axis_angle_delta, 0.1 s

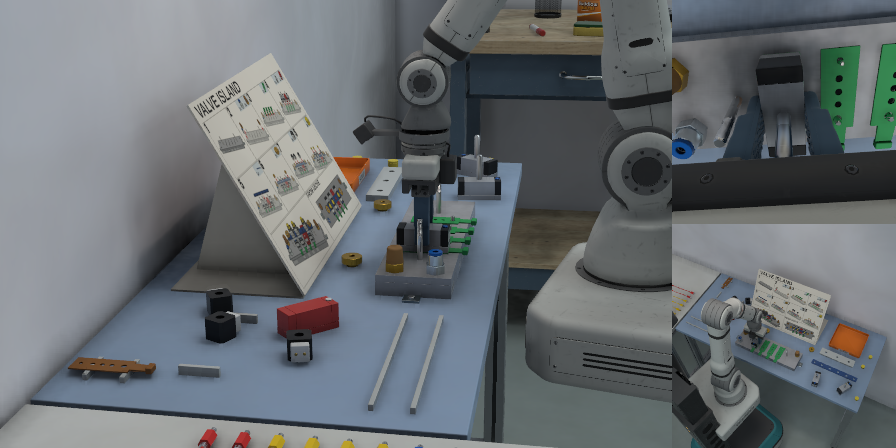R 347 79 57, 0 0 -100, 22 -98 0, 29. Camera -178 1516 566, 40 -86 -31, -91 -41 -2

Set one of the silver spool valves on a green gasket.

position: 0.0 0.0 -0.1; rotation: -0.76 0.40 -0.51 0.1; gripper: 4.4
